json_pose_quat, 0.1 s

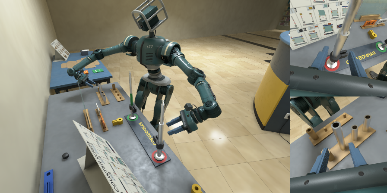R 432 -344 121, -51 65 -56, 79 61 -1, 48. L 547 543 225, 51 -64 -57, -78 -63 1, 48. Base. Camera 1015 795 721, -64 -56 -52, -66 75 0
{"right": {"position": [0.432, -0.344, 0.121], "rotation": [0.422, -0.393, -0.792, -0.202], "gripper": 0.048}, "left": {"position": [0.547, 0.543, 0.225], "rotation": [0.202, 0.801, -0.379, 0.416], "gripper": 0.048}, "base": [0.000, 0.000, 0.000]}

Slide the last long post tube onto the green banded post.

{"right": {"position": [0.432, -0.343, 0.120], "rotation": [0.421, -0.392, -0.793, -0.200]}, "left": {"position": [0.547, 0.543, 0.226]}}
